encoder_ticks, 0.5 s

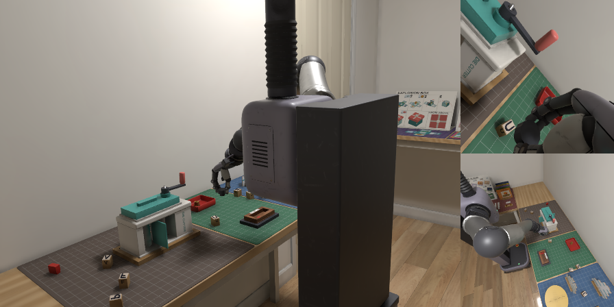R joints 135 50 20 135 37 45 -77, 429 -163 147, 0 0 -100, 100 2 0, 23, tips 13 20 105, 20 56 106, 5 56 105, -8 36 47. Torso joints 831. Base. Camera -436 639 552, 69 -68 -23, -71 -70 -5
3585,2621,2273,3580,2471,2562,1172,23,13,20,105,20,56,106,5,56,105,-8,36,47,831,0,0,2048

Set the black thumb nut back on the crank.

3802,2462,2297,3494,2953,2360,783,8,14,35,101,19,47,103,5,50,103,-8,36,47,831,0,0,2048
